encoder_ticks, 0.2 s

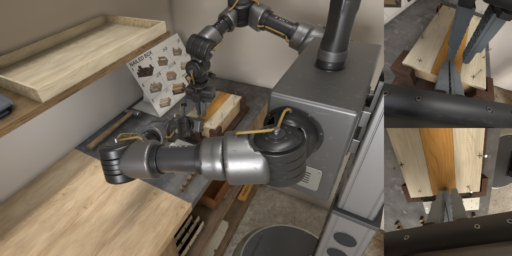R joints 107 12 -111 103 -69 13 81, 496 -91 933, 0 0 -100, -99 -16 0, 14. L joints 80 24 -108 105 -9 -6 -103, 504 -76 901, 14 -87 -47, -99 -16 0, 1. Torso joints 704. Base. Camera -36 672 1589, 48 -62 -62, -83 -56 -9
3271,2180,782,3220,1260,2194,2971,14,2956,2322,822,3239,1949,1979,874,1,704,0,0,2048

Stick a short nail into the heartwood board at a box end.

3270,2180,781,3219,1260,2194,2970,14,2954,2322,821,3238,1950,1980,873,18,704,0,0,2048
